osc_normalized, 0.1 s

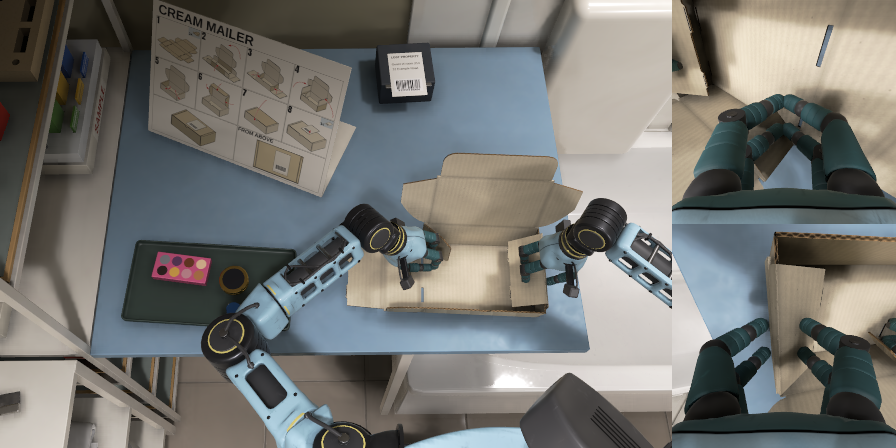R 469 -125 923, 0 20 -98, -1 98 20, 31, tips 19 -23 131, 19 24 131, -19 23 131, -19 -24 131. L 498 81 890, 10 -58 -81, -14 80 -59, 0, tips 19 6 130, 19 -6 130, -19 -7 130, -19 5 131. Base. Camera -14 242 2159, 41 2 -91, 5 -100 0

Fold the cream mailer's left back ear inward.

[0.000, 0.000, 0.000, 0.000, 0.000, 0.000, 0.49, 0.000, 0.000, 0.000, 0.000, 0.000, 0.000, 0.000, 0.000, 0.000, 0.000, 0.000, 0.000, -0.069, 0.119, 0.018, -0.001, -0.001, -0.017, 0.99, 0.000, 0.000, 0.000, 0.000, 0.000, 0.000, 0.000, 0.000, 0.000, 0.000, 0.000, 0.000, 0.000, 0.000, 0.000]
